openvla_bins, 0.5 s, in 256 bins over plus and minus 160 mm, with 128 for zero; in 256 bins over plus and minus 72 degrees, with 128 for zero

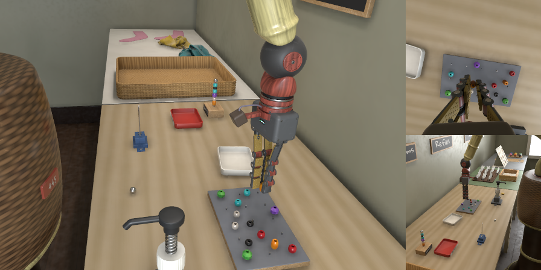R 133 103 740, -4 89 46, 41 44 -80, 11. Camera 531, 5 -88 -47

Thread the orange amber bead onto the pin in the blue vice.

62 76 176 129 123 125 0
